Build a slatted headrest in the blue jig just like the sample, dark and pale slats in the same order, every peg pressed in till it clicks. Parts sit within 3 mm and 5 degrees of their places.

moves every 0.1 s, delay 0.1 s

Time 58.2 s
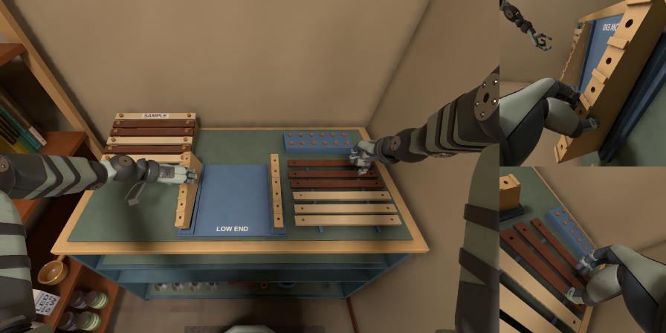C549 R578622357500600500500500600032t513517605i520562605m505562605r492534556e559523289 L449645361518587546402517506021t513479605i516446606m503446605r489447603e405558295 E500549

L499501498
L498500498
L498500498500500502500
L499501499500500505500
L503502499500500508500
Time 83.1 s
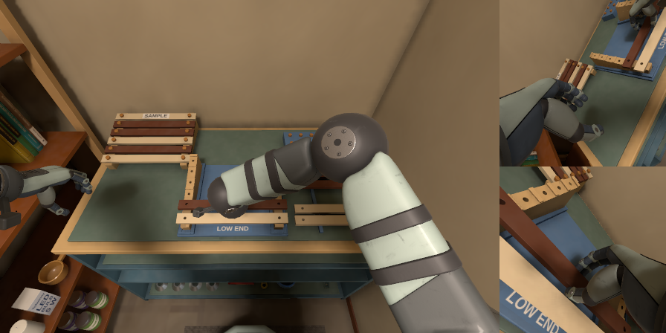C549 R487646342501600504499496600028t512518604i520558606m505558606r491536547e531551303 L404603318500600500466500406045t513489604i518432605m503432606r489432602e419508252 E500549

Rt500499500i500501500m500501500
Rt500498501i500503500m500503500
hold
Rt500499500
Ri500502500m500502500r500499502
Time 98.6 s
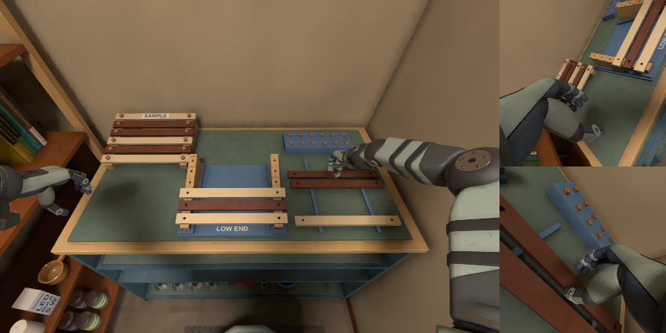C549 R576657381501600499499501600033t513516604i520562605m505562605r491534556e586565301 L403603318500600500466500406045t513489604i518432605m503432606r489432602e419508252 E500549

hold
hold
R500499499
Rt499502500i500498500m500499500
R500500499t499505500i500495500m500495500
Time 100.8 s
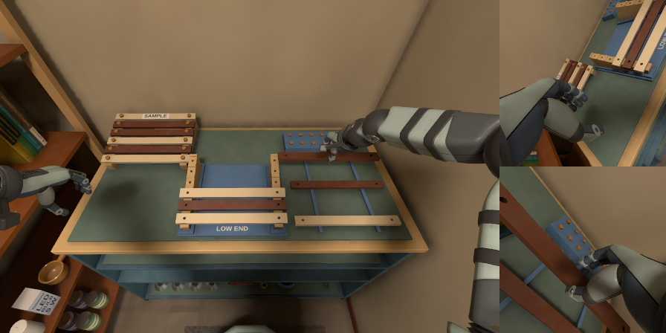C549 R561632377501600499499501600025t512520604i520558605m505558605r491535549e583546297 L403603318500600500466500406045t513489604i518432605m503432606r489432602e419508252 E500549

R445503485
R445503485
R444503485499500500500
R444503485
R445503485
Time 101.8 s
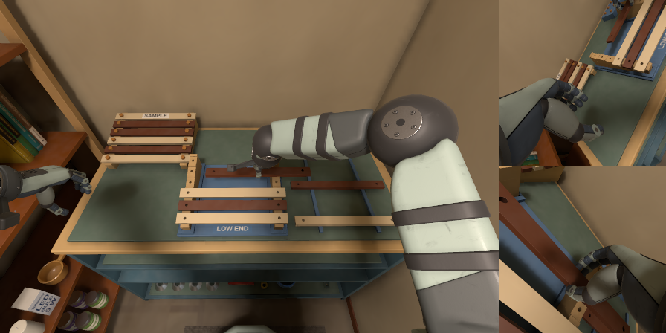C549 R504635363502600499498501600025t512520604i520558605m505558605r491536547e546546304 L403603318500600500466500406045t513489604i518432605m503432606r489432602e419507252 E500549

R463506489
R478510493
R492507497
hold
hold
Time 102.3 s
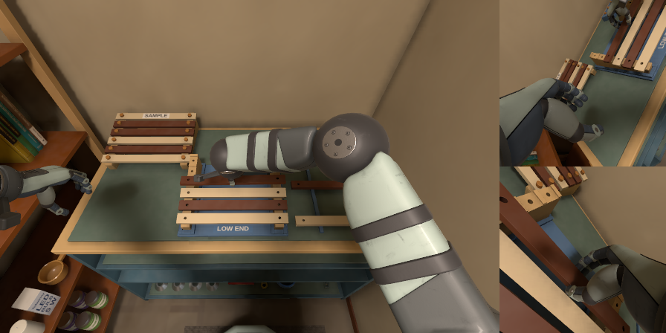C549 R487639359504600499498501600025t512520604i520558605m505558605r491536547e532551303 L404603318500600500466500406045t513489604i518432605m503432606r489432602e420507252 E500549

hold
hold
hold
hold
R502499499
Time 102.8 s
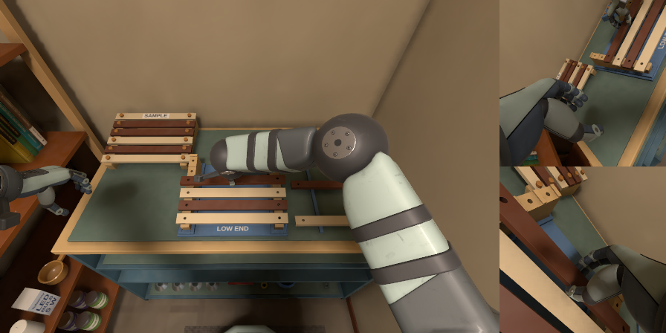C549 R487639359503600499498501600025t512520604i520558605m505558605r491536547e532551303 L404603318500600500466500406045t513489604i518432605m503432606r489432602e420507252 E500549

hold
hold
Rt500514497r500501499
hold
R501501499500500501500
R501506501499500502500
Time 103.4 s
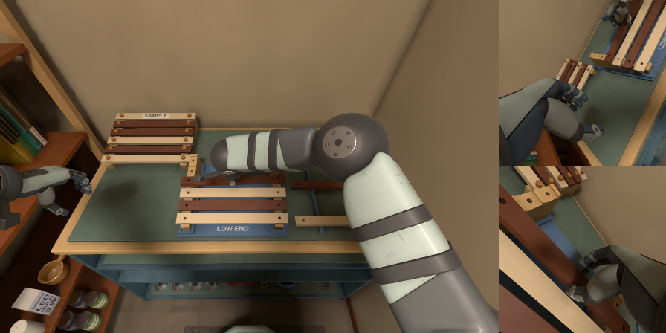C549 R487639359503600499498501600025t512520605i520558605m505558605r491536547e532551303 L404603318500600500466500406045t513489604i518432605m503432606r489432602e420507252 E500549

R502507503499500502500
R502504504501500501500
R501500503502500501500
R500499500503499501500
R501499499504499500500
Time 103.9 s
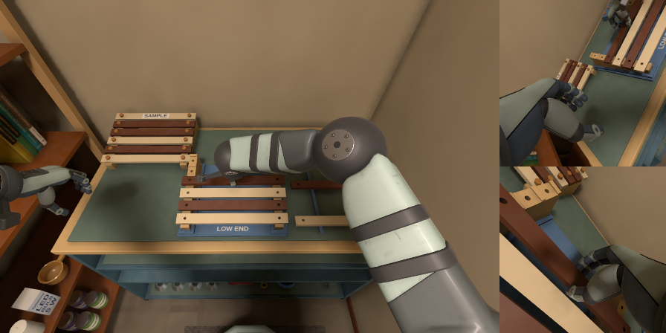C549 R487641361501600499498501600025t512520605i520558605m505558605r491537546e533553304 L404603318500600500466500406045t513489604i518432605m503432606r489432602e419507252 E500549

R501499499502500500500
hold
hold
Rt500512497i499495499m500496498
Rt500504500i500498500m500499500
Rt500499500i500501500m500501500
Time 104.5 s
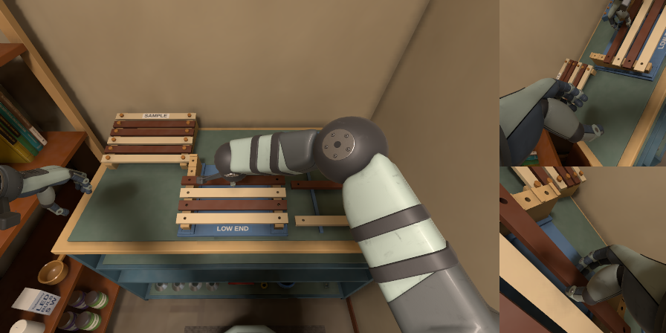C549 R487641361501600502498498600025t512520605i520558605m505558605r491537546e533553304 L404603318500600500466500406045t513489604i518432605m503432606r489432602e419507252 E500549

hold
Ri500501500m500501500
Rt500500499i500501500m500501500
Rt500498500i500503500m500503500
Rt500497500
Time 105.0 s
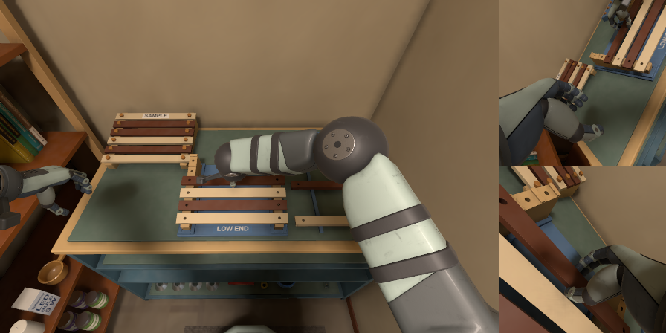C549 R487641361501600502498498600029t512517605i520559605m505559605r491537546e533553304 L404603318500600500466500406045t513489604i518432605m503432606r489432602e419507252 E500549

Ri500501500
R501499499t500499500r500498503
R501497499t501500500r500498505
R502489499
R506480499t500501500i500501500r500499504
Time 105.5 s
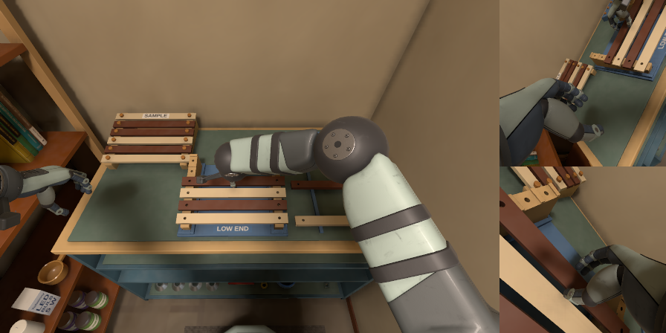C549 R487641361501600502498498600034t512515605i520561605m505562605r491535549e533553304 L404603318500600500466500406045t513489604i518432605m503432606r489432602e420507252 E500549

R522478501t500501500r500499504
R540482502
R553490504r500500502
R557497505
R558502506r500500501
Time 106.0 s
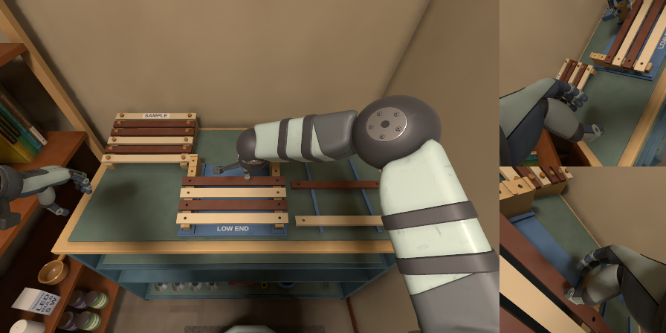C549 R501632362501600502498498600034t512516605i520562605m505562605r491534555e546544303 L404603318500600500466500406045t513489604i518432605m503432606r489432602e420507252 E500549

R557504505e544500498
R557506504499500499500e544503496
R557507504
R558508505
R557509505500501500500
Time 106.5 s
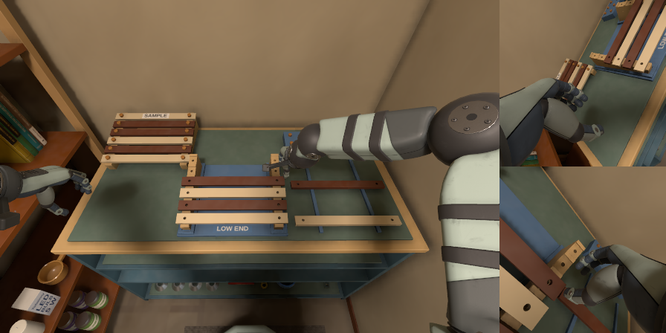C549 R530635365501600501498500600033t512516605i520562605m505562605r491534555e569543301 L403603318500600500466500406045t513489604i518432605m503432606r489432602e419508252 E500549

R557510505
R556511505
R556513504499500500500
R555515504
R551516504e524518493
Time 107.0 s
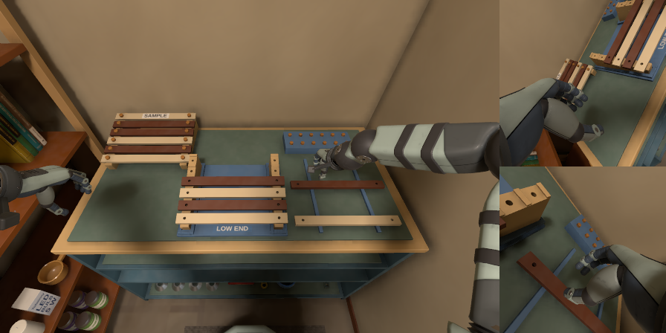C549 R559641368501600500498500600033t512516605i520562605m505562605r491534555e586547296 L403602318500600500466500406045t513489604i518432605m503432606r489432602e419507252 E500549

R544517503e520520495
R528518502
R512518500
R503512499
R500504499
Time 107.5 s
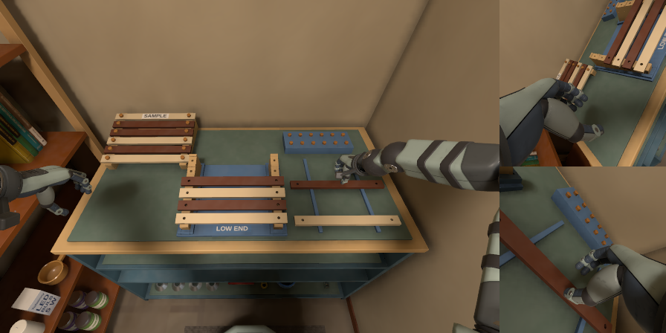C549 R577651369501600499498501600033t512516605i520562605m505562605r491534555e594556294 L403602318500600500466500406045t513489604i518432605m503432606r489432602e418508252 E500549

hold
hold
hold
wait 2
R499499499
hold
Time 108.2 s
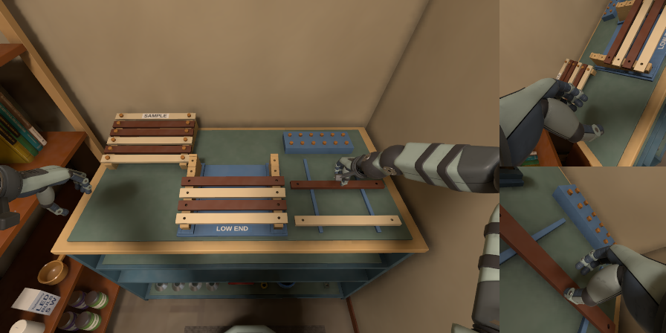C549 R577652369501600499498501600033t512516605i520562605m505562605r491534555e594556294 L403602318500600500466500406045t513489604i518432605m503432606r489432602e419507252 E500549

hold
hold
R500507498
R500514498
R500518498
R500517498
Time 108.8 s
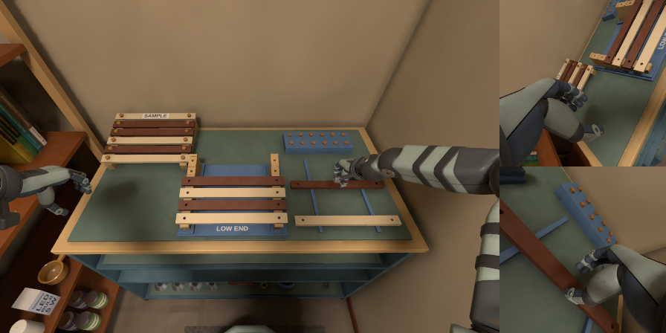C549 R577655369501600499498501600033t512516605i520562605m505562605r491534555e594558295 L403602318500600500466500406045t513489604i518432605m503432606r489432602e419508252 E500549

R500511499
hold
hold
hold
R500499498t500504500i500497500m501497500
R499500498t500506500i500495500m501495500
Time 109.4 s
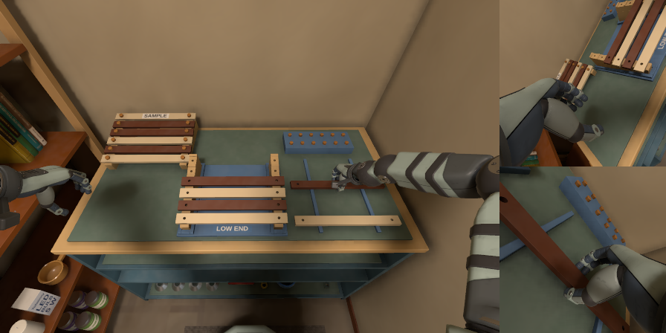C549 R577660369501600499498501600033t512516605i520562605m505562605r491534555e593561296 L403602318500600500466500406045t513489604i518432605m503432606r489432602e419507252 E500549

Rt500506500i500495500m500495500
Rt500501500i500497500m499500500
Rt501506498m500498499
Rt501512497i499496499m500495498r500500498
Rt501516496i499493498m500493498
R500498499r500500497
R500490499m500493498
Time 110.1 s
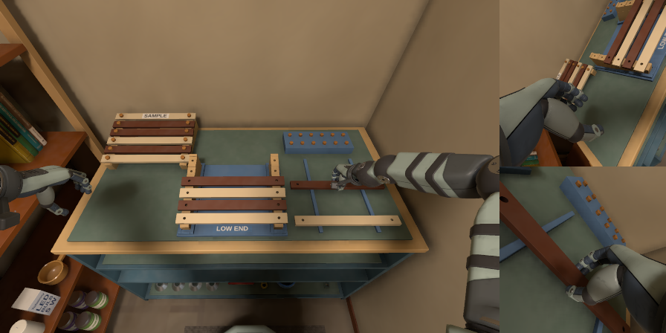C549 R577660369501600499498501600026t512521604i520559605m505559605r491534554e593561296 L403602318500600500466500406045t513489604i518432605m503432606r489432602e419507252 E500549

R500478499r500500498
R499463499r500500498
R495452499
R485449499r500500498
R473454499
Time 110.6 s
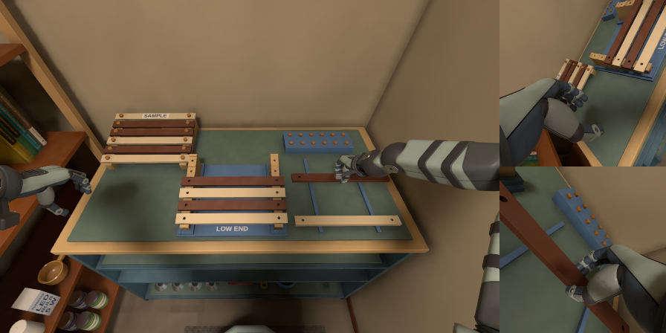C549 R576646369501600499498501600025t512521604i520558605m506559605r491534551e594552293 L403602318500600500466500406045t513489604i518432605m503432606r489432602e419507252 E500549

R460470499r500501498e481483505
R450486500e474491512
R445496499e468496517
R445499499r500501499e464498517
R444499498e462500516
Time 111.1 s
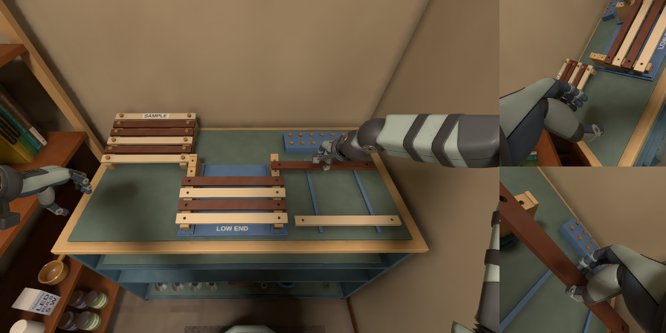C549 R555633369501600499498501600025t512521604i520558605m506559605r491535549e584543295 L403603318500600500466500406045t513489604i518432605m503432606r489432602e419508252 E500549

R444500498e460502515
R445499498r500501499e459503514
R446500498e458505512
R445500498499499500500e456507510
R445500499e455509507
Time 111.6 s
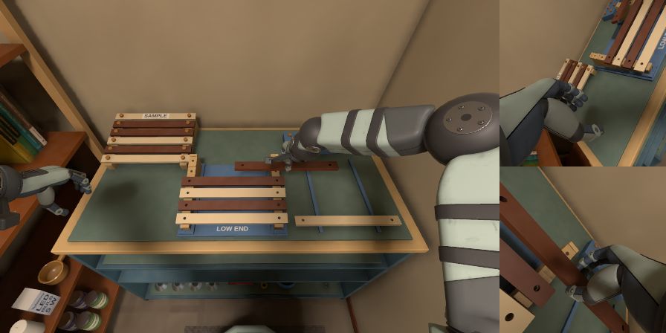C549 R527633369502600499499501600025t512521604i520558605m506559605r491536547e563544302 L403603318500600500466500406045t513489604i518432605m503432606r489432602e419507252 E500549

R445499499500500500500e454511505
R447499498
R447499498
R451500498
R463504498
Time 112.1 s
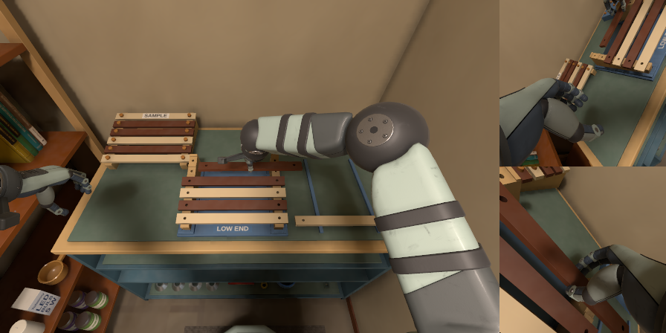C549 R498633369502600499498501600025t512521604i520558605m506559605r491536547e540548304 L403603318500600500466500406045t513489604i518432605m503432606r489432602e419507252 E500549

R479508498
R493506499
hold
hold
hold
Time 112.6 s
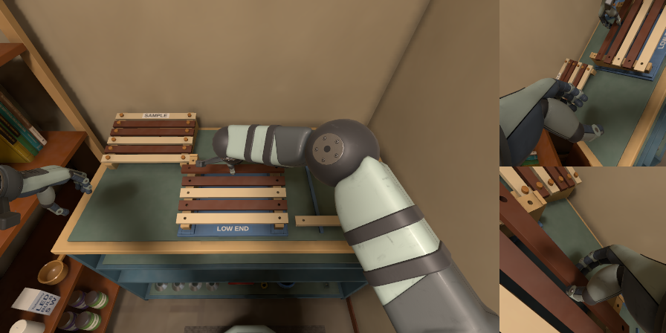C549 R487636369502600499498501600025t512521604i520558605m506559605r491536547e530553303 L404603318500600500466500406045t513489604i518432605m503432606r489432602e420507252 E500549

hold
hold
R502499499500500499500
hold
R502499499
